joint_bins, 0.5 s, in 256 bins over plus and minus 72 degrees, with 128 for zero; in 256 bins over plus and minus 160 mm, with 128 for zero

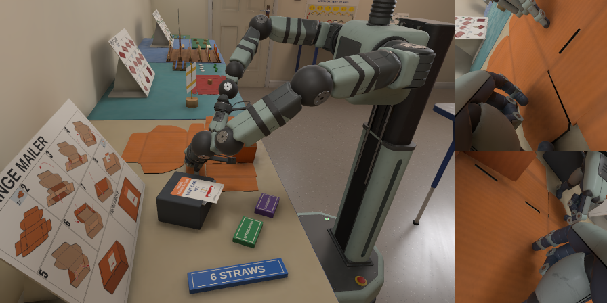R joints 98 16 49 85 14 -4 -78, 526 8 811, 1 1 -100, 44 90 1, 60, tips 12 -12 102, 13 86 105, 5 37 62, -8 34 55. L joints 90 20 21 48 -32 -40 -81, 616 164 802, 15 -11 -98, -15 98 -14, 31, tips 12 -9 91, 13 -69 92, 6 -37 62, -9 -34 55. Torso joints 719. Base. Camera 608 929 1318, -10 -86 -50, -99 10 4

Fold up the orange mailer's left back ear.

128 128 128 128 128 128 128 145 128 128 128 128 128 128 128 128 128 128 128 128 137 128 124 138 129 130 130 93 129 127 128 128 128 128 128 128 128 128 128 128 128 128 128 128
